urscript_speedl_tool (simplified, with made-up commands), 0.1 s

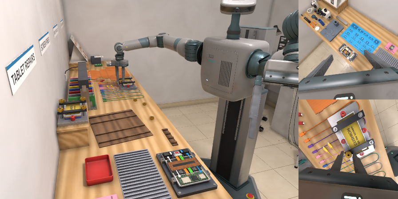R -227 542 1695, 0 100 0, 94 0 -33, 37. L 294 257 395, -19 88 -44, -91 0 41, 128. Base. Camera 1361, 0 39 92, 100 -1 0

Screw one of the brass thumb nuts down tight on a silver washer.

right: speedl(in_tool([-0.002, -0.002, 0.009, 0.01, 0.06, -2.01]), a=5)
right: rq_move(182)
left: speedl(in_tool([0.000, 0.000, 0.000, 0.00, 0.00, 0.00]), a=5)
left: rq_move(0)
set_base([0.000, 0.000, 0.00])
